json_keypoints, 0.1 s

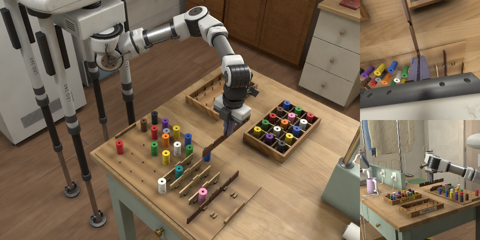R 776 65 1031, 0 -3 -100, 100 0 0, 3. Base. Camera 1236 -663 1874, -50 53 -69, 73 69 1
{"arm": {"points": [776.6, 68.1, 1150.5, 764.8, 64.9, 1030.6, 787.8, 64.9, 1030.5]}, "base": [0.0, 0.0, 0.000]}

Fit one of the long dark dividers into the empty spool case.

{"arm": {"points": [743.1, 112.3, 1148.5, 732.0, 108.2, 1028.6, 752.2, 108.4, 1028.5]}, "base": [-0.1, 0.0, 0.000]}
